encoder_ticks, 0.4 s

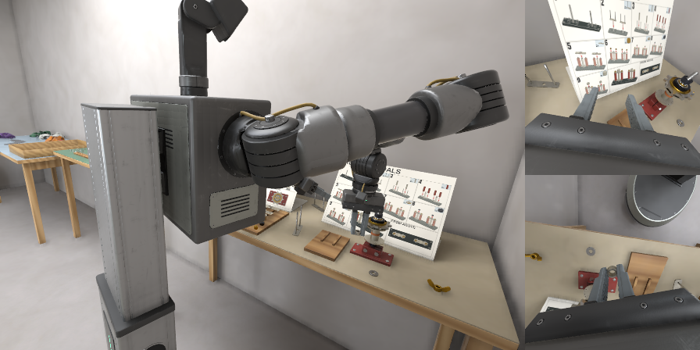R joints 109 33 -118 120 -67 5 138, 457 -238 130, 0 0 -100, -59 81 0, 16. L joints 41 13 -49 115 -40 -72 -105, 574 -23 161, 76 -42 -49, -48 -88 0, 50. Torso joints 773. Base. Camera -235 -571 488, 64 72 -27, 76 -65 5
3290,2427,700,3415,1286,2106,3618,16,2517,2194,1487,3354,1597,1234,853,50,773,0,0,2048

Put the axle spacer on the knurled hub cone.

3370,2380,689,3223,1259,2259,3227,8,2519,2197,1482,3353,1604,1236,851,50,774,0,0,2048
